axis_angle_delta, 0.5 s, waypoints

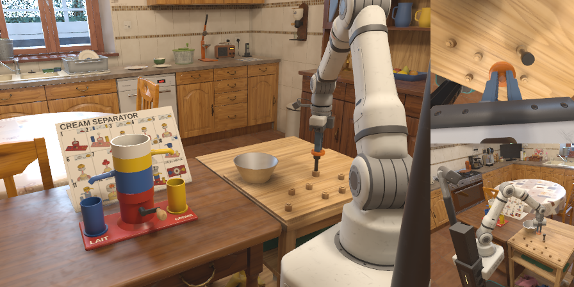R 450 -319 144, 0 0 -100, 40 -92 0, 13. Base. Camera -256 676 582, 75 -57 -33, -61 -79 -3

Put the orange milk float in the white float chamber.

position: 5.6 18.7 5.9; rotation: 0.94 -0.33 0.08 0.3; gripper: 0.8
